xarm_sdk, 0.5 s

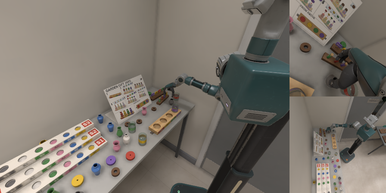R 325 -564 131, -4 -6 -100, 88 -48 0, 63, tips 15 8 124, 24 86 126, 7 86 126, -10 41 66, -21 39 60. Base. Camera 349 553 780, 15 -84 -53, -98 -19 3
arm.set_servo_cartesian([324.6, -563.9, 131.2, -179.8, 3.8, 61.2])
arm.set_gripper_position(555)
arm.move_thumb(15.3, 7.9, 124.3)
arm.move_index(24.0, 85.6, 125.6)
arm.move_middle(6.7, 85.5, 125.7)
arm.move_ring(-9.8, 40.6, 65.5)
arm.move_little(-21.0, 38.9, 59.7)
base.move(0.0, 0.0, 0.0)

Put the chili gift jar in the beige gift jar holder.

arm.set_servo_cartesian([261.4, -669.9, 141.8, -179.9, 6.7, 56.1])
arm.set_gripper_position(553)
arm.move_thumb(15.0, 7.6, 124.2)
arm.move_index(24.0, 85.5, 125.6)
arm.move_ring(-9.8, 40.6, 65.7)
arm.move_little(-20.7, 39.0, 59.7)
base.move(0.0, -0.2, 0.0)
